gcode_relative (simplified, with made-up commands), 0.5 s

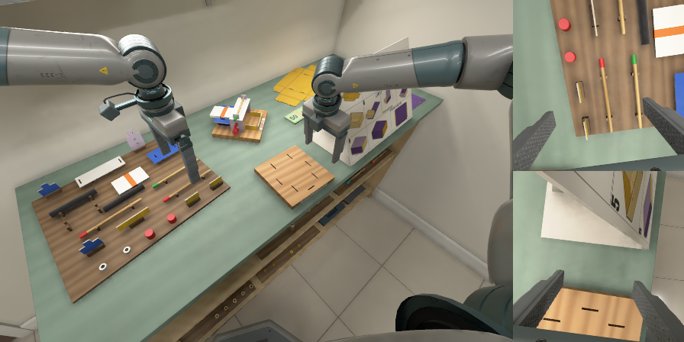R 600 -353 61, 7 -19 -98, -91 -41 1, 100. L 572 75 136, 0 0 -100, 86 51 0, 128. Base. Camera 132 -20 575, 63 -16 -76, -24 -97 0

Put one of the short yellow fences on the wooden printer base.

T1 G91 G1 X0.7 Y-0.9 Z-5.1 A-0.1 B-0.1 C-0.5 S100.0
